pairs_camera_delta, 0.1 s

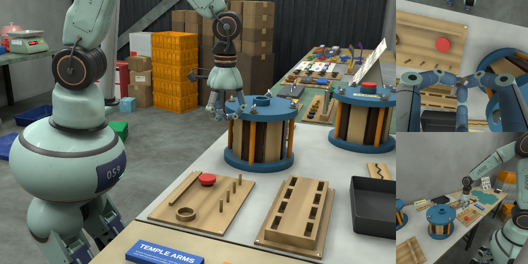R 70 -33 1108, -1 94 33, 67 -24 71, 10, tips 0 -18 132, 8 5 131, -10 6 132. Base. Camera 516, 0 -94 -33

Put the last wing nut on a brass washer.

position x=+10 y=-40 z=+40 rotation rx=+0.6 ry=-24.0 rz=-8.5 grip=-10 thumb thumb_x=+0 thumb_y=+6 thumb_z=-3 index index_x=-6 index_y=-5 index_z=-5 middle middle_x=+7 middle_y=-5 middle_z=-6 | base forward=+0 left=+0 turn_left=+0.0
